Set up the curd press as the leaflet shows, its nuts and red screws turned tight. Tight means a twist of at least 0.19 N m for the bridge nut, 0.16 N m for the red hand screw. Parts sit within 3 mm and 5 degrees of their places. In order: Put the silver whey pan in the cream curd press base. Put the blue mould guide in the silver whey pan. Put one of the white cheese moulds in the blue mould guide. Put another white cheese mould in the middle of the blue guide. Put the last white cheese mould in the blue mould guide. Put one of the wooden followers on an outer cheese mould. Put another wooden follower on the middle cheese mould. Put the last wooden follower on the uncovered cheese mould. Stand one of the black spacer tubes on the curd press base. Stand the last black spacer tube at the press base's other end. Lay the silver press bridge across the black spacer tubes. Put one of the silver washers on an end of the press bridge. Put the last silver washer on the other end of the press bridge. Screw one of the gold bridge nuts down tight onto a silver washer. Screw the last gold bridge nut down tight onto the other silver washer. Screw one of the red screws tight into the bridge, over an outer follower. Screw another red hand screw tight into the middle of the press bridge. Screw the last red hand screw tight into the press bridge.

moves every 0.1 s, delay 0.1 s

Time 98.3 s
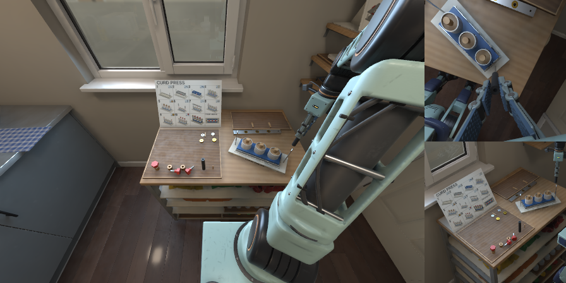C549 R596608357500600501581499558017e549507290

R500501500
R500503499
R501504498
R501504498
R501505499
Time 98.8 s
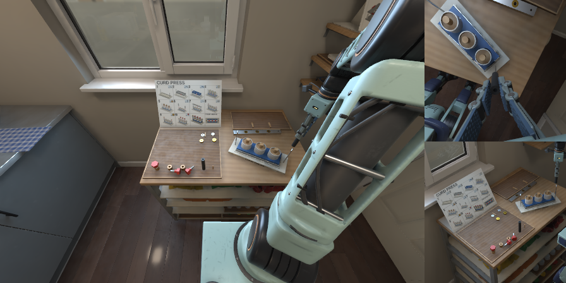C549 R596610357500600501581500558017e549507290

R501505499
R501505498
R501504498
R501504498
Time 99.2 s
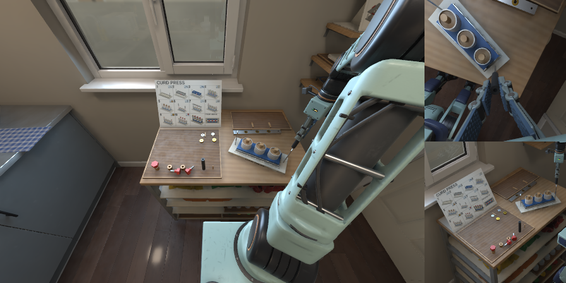C549 R597612356500600501581499558017e550507290

R501504499
R501505499
R500505500
R500505500
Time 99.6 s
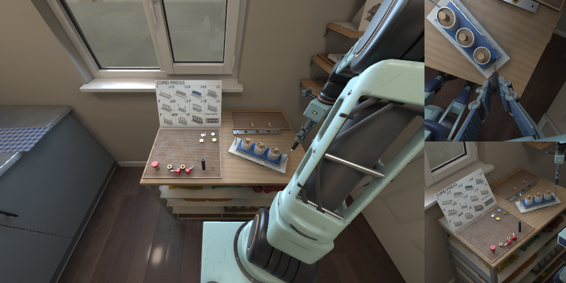C549 R597614356500600501581500558017e550507290

R500505500
R500504500
hold
hold
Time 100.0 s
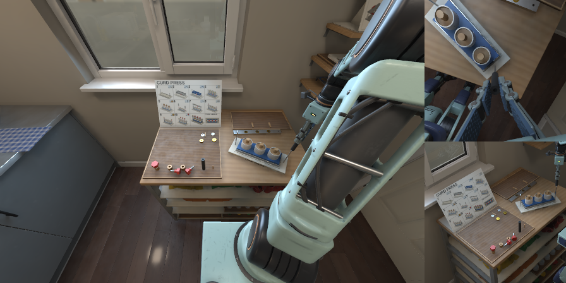C549 R597616356500600501581500558017e550508291

hold
R500510500
R500521500
R500530500
